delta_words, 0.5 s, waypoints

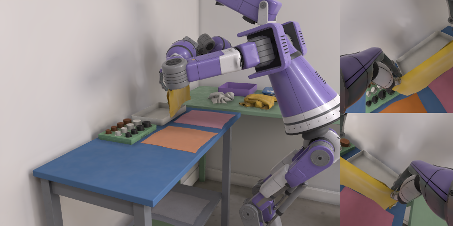R 75 296 1645, 0 100 0, -92 0 40, 1, tips 16 38 123, 21 53 126, 4 55 125, -12 49 122. L -7 298 1475, 0 100 0, 88 0 -48, 0, tips 15 -43 123, 22 -54 126, 4 -57 124, -12 -51 122. Base. Camera 484, -1 27 96, 100 2 0

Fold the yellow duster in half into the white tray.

R left 24 down 1 away 35 close 1t500511496i499492497m499497499r500501500 L left 24 down 1 away 34 tipaway 0t501491496i498511496m500500500r500499500
